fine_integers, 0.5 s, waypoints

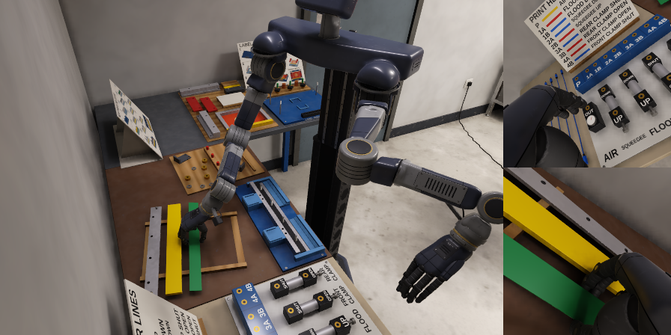R 560 -125 20, 0 0 -100, 79 -61 0, 31, tips 15 24 124, 23 70 126, 6 69 125, -10 40 61, -21 40 54. L 402 560 273, 0 0 -100, -92 38 0, 96, tips 15 12 123, 21 -106 124, 4 -106 125, -13 -107 122, -28 -104 102. Base. Camera 1061 641 1014, -58 -55 -60, -69 73 -1
55990,-12532,2014,-28128,-13898,8,3058,1518,2435,12418,2333,7040,12558,631,6947,12519,-991,4032,6092,-2132,3991,5447,40163,55983,27313,17403,-26099,6,9600,1507,1198,12309,2107,-10565,12424,400,-10619,12530,-1252,-10690,12154,-2812,-10437,10222,0,0,0

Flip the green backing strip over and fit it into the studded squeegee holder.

52787,-11137,5552,-28145,-14058,-26,688,1617,3835,12118,2306,6034,12305,620,5952,12327,-987,4156,5648,-2159,4200,5071,40157,55940,27318,17403,-26099,5,9600,1507,1197,12309,2107,-10565,12424,400,-10618,12530,-1252,-10691,12154,-2812,-10437,10222,31,-4,3
